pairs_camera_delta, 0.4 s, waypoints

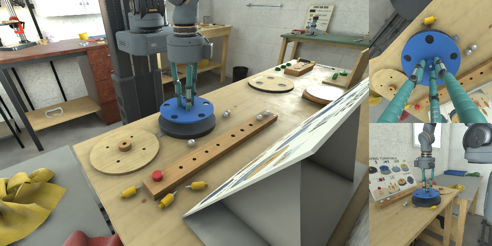R 7 -62 619, 2 84 54, 73 -38 56, 30. Base. Camera 1213, -3 -84 -54

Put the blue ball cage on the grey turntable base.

position x=+1 y=+24 z=+15 rotation rx=-0.1 ry=-0.6 rz=-0.4 grip=-8
